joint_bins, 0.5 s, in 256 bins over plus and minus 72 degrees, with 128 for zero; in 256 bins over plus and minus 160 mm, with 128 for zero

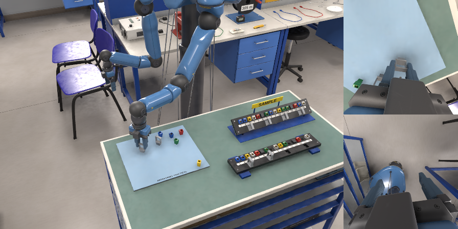R joints 44 -13 124 0 -111 -19, 271 -400 -7, 0 0 -100, -42 -91 0, 94. L joints -4 40 62 0 -102 15, 659 174 56, 0 0 -100, 18 -98 0, 31. Torso joints 697. Base. Camera 1506 953 1148, -64 -45 -62, -56 83 -3

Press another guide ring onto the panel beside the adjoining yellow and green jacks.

128 128 128 128 128 128 255 130 125 137 128 123 124 0 128 128 128 128
